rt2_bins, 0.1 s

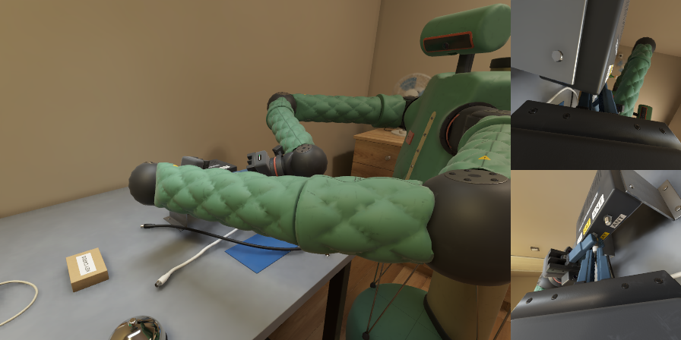R 727 322 127, 94 -9 -31, -32 -52 -79, 6. L 761 311 122, -40 -88 -27, -17 -22 96, 12. Camera 581 975 383, 11 -94 -32, -99 -12 2

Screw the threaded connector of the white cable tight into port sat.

0 128 128 128 128 128 128 255 128 128 128 156 107 127 255
